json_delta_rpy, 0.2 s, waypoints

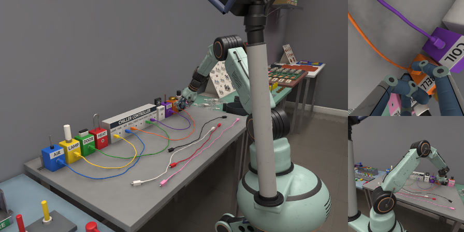R 552 -326 862, 47 0 -88, 88 0 47, 30, tips 0 28 101, 18 9 146, -17 10 146. Base. Camera -253 933 1354, 53 -77 -34, -82 -57 1

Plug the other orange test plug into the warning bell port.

{"arm": {"position": {"x": 0.1, "y": 0.0, "z": 0.0}, "grip": 0.20, "thumb": {"thumb_x": 0.0, "thumb_y": 0.0, "thumb_z": 1.8}, "index": {"index_x": -2.0, "index_y": 0.0, "index_z": 1.0}, "middle": {"middle_x": -0.8, "middle_y": 0.5, "middle_z": 0.1}}}
